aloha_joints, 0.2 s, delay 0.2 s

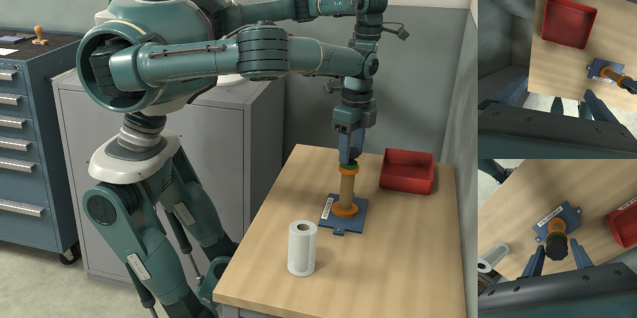R joints 103 9 -111 80 -73 74 89, 489 -3 961, 0 0 -100, 39 92 0, 49. L joints 95 48 -83 97 -85 100 -131, 479 235 1049, 0 -1 -100, 0 -100 1, 110. Torso joints 405. Base. Camera 587 -1078 1469, -29 85 -44, 95 32 0
[1.653, 0.838, -1.442, 1.686, -1.487, 1.748, -2.282, 1.00, 1.804, 0.164, -1.939, 1.398, -1.279, 1.292, 1.551, 0.45, 0.405, 0.000, 0.000, 0.000]

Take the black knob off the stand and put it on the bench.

[1.652, 0.838, -1.442, 1.685, -1.488, 1.747, -2.283, 1.00, 1.816, 0.160, -1.956, 1.399, -1.262, 1.278, 1.828, 0.08, 0.405, 0.000, 0.000, 0.000]
